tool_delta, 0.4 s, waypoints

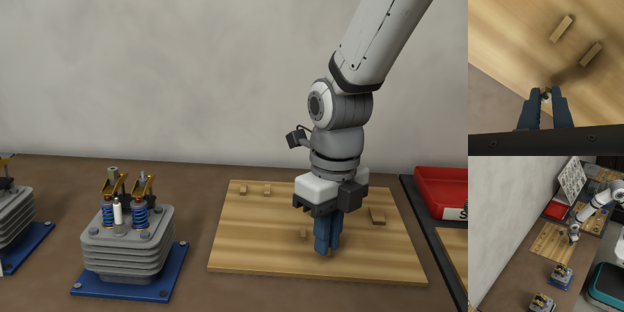R 143 407 605, 0 100 0, 80 0 59, 13. Base. Camera 450, 0 40 92, 100 0 0

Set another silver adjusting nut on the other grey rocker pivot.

R532455446501500435487 B500500500
